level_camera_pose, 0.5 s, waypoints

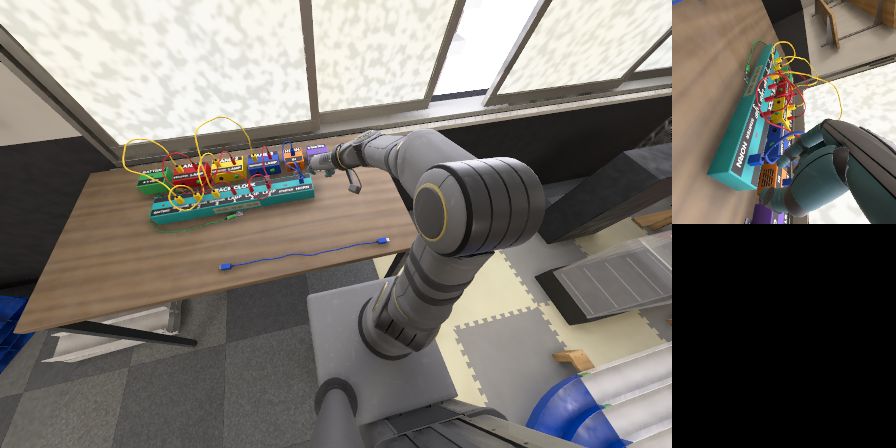R -46 487 482, -8 90 42, -98 -15 14, 15, tips 12 21 104, 13 59 105, 5 36 62. Base. Camera 625, 0 85 53, 100 0 0
R488622371492590542402485514015t500500500i500500500m500500500 B500500500

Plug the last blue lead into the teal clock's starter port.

R473627366495599512422489562015m500500499
